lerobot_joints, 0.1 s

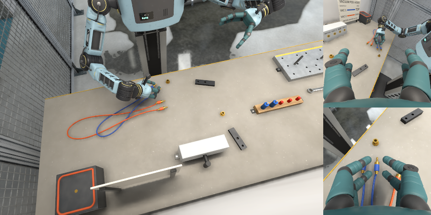R joints 29 31 -33 98 -92 99 -168, 389 -80 61, -37 61 -70, 85 52 0, 22, tips 19 -19 131, 19 19 131, -19 19 131, -19 -19 131. L joints -26 52 52 120 -47 90 -126, 338 303 284, 24 -91 -35, -87 -36 34, 112, tips 19 66 131, 19 -66 131, -19 -66 131, -19 66 131. Torso joints 730. Base. Camera 889 -138 828, -44 8 -89, 24 97 -3
{"right_j1.pos": 29.2, "right_j2.pos": 31.2, "right_j3.pos": -33.2, "right_j4.pos": 97.5, "right_j5.pos": -91.7, "right_j6.pos": 98.7, "right_j7.pos": -168.0, "right_grip.pos": 20, "right_thumb_x.pos": 18.6, "right_thumb_y.pos": -19.0, "right_thumb_z.pos": 131.1, "right_index_x.pos": 18.6, "right_index_y.pos": 19.2, "right_index_z.pos": 131.0, "right_middle_x.pos": -18.6, "right_middle_y.pos": 19.2, "right_middle_z.pos": 131.0, "right_ring_x.pos": -18.6, "right_ring_y.pos": -19.2, "right_ring_z.pos": 131.0, "left_j1.pos": -26.3, "left_j2.pos": 51.7, "left_j3.pos": 51.7, "left_j4.pos": 119.7, "left_j5.pos": -47.5, "left_j6.pos": 90.3, "left_j7.pos": -125.8, "left_grip.pos": 100, "left_thumb_x.pos": 18.6, "left_thumb_y.pos": 66.1, "left_thumb_z.pos": 131.0, "left_index_x.pos": 18.6, "left_index_y.pos": -66.2, "left_index_z.pos": 131.0, "left_middle_x.pos": -18.6, "left_middle_y.pos": -66.2, "left_middle_z.pos": 131.0, "left_ring_x.pos": -18.6, "left_ring_y.pos": 66.2, "left_ring_z.pos": 131.0, "t1.pos": 729.6, "forward.pos": 0.0, "left.pos": 0.0, "turn_left.pos": 0.0}

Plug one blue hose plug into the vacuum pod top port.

{"right_j1.pos": 28.8, "right_j2.pos": 31.1, "right_j3.pos": -33.6, "right_j4.pos": 97.3, "right_j5.pos": -92.2, "right_j6.pos": 98.2, "right_j7.pos": -168.5, "right_grip.pos": 21, "right_thumb_x.pos": 18.6, "right_thumb_y.pos": -19.5, "right_thumb_z.pos": 131.2, "right_index_x.pos": 18.6, "right_index_y.pos": 20.2, "right_index_z.pos": 131.4, "right_middle_x.pos": -18.6, "right_middle_y.pos": 20.2, "right_middle_z.pos": 131.4, "right_ring_x.pos": -18.6, "right_ring_y.pos": -20.2, "right_ring_z.pos": 131.4, "left_j1.pos": -26.2, "left_j2.pos": 51.7, "left_j3.pos": 51.7, "left_j4.pos": 119.7, "left_j5.pos": -47.5, "left_j6.pos": 90.3, "left_j7.pos": -125.8, "left_grip.pos": 100, "left_thumb_x.pos": 18.6, "left_thumb_y.pos": 66.1, "left_thumb_z.pos": 131.0, "left_index_x.pos": 18.6, "left_index_y.pos": -66.2, "left_index_z.pos": 131.0, "left_middle_x.pos": -18.6, "left_middle_y.pos": -66.2, "left_middle_z.pos": 131.0, "left_ring_x.pos": -18.6, "left_ring_y.pos": 66.2, "left_ring_z.pos": 131.0, "t1.pos": 729.6, "forward.pos": 0.0, "left.pos": -0.1, "turn_left.pos": 0.0}
